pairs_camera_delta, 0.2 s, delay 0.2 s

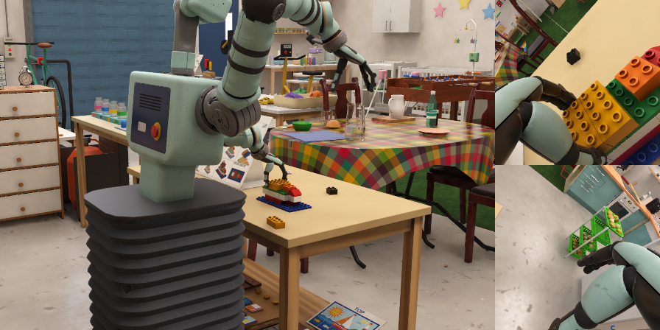R 273 -202 1563, 0 98 21, 99 -3 14, 81, tips 13 -10 103, 18 89 104, 3 90 105. L 97 63 2087, 3 98 19, -83 13 -55, 57, tips 12 -6 104, 17 -75 105, 3 -76 105. Base. Camera 563, 0 -98 -21

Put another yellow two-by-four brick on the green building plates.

R: position x=+2 y=+0 z=+2 rotation rx=-0.1 ry=+0.0 rz=+0.1 thumb thumb_x=+0 thumb_y=+0 thumb_z=+0 index index_x=+0 index_y=+0 index_z=+0 | L: position x=+0 y=+15 z=+3 rotation rx=-0.3 ry=-0.1 rz=+0.4 grip=-15 thumb thumb_x=+4 thumb_y=-41 thumb_z=-11 index index_x=+0 index_y=+27 index_z=-4 middle middle_x=+1 middle_y=+14 middle_z=-1 | base forward=+0 left=+0 turn_left=+0.0
